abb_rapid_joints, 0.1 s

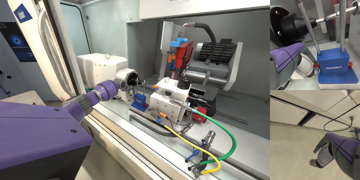R joints -26 11 12 86 -5 -51 33, 60 -372 640, -48 4 -88, 68 -62 -40, 13, tips 14 27 125, 15 67 125, 6 43 74, -10 40 66. L joints 54 53 -40 61 63 -45 21, 584 455 991, 15 -22 -96, -94 -35 -7, 5, tips 16 -32 124, 16 -60 125, 6 -45 63, -11 -43 56. Torso joints 539. Base. Head 37 31. Camera 77 54 1456, 68 52 -52, 60 -80 0
T_ROB_R: MoveAbsJ [-25.9,11.0,12.2,85.9,-5.3,-51.5,33.2], vmax, fine, tool0;
T_ROB_R: g_MoveTo 13.1;
T_ROB_R: Set_thumb [14.4,27.0,124.6];
T_ROB_R: Set_index [15.1,66.7,125.4];
T_ROB_R: Set_middle [6.2,43.5,74.2];
T_ROB_R: Set_ring [-9.8,40.2,65.6];
T_ROB_L: MoveAbsJ [53.9,53.5,-39.8,60.8,63.5,-45.4,21.1], vmax, fine, tool0;
T_ROB_L: g_MoveTo 5.1;
T_ROB_L: Set_thumb [16.3,-32.2,123.8];
T_ROB_L: Set_index [16.3,-59.7,125.2];
T_ROB_L: Set_middle [6.4,-45.0,63.0];
T_ROB_L: Set_ring [-10.7,-43.0,55.8];
Set_torso [538.5];
Set_base [0.0,0.0,0.0];
Set_head [37.2,31.4];

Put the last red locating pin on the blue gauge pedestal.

T_ROB_R: MoveAbsJ [-25.9,11.0,12.2,85.9,-5.3,-51.4,33.2], vmax, fine, tool0;
T_ROB_R: g_MoveTo 12.8;
T_ROB_R: Set_thumb [14.5,27.5,124.1];
T_ROB_R: Set_index [14.9,65.8,124.9];
T_ROB_R: Set_middle [6.3,43.2,74.0];
T_ROB_R: Set_ring [-9.8,40.2,65.7];
T_ROB_L: MoveAbsJ [55.9,49.9,-40.2,54.7,63.3,-43.8,17.8], vmax, fine, tool0;
T_ROB_L: g_MoveTo 0.0;
T_ROB_L: Set_thumb [17.4,-42.2,120.8];
T_ROB_L: Set_index [17.6,-49.9,122.1];
T_ROB_L: Set_middle [6.4,-45.1,63.0];
T_ROB_L: Set_ring [-10.8,-43.1,55.8];
Set_base [-0.1,0.0,0.0];
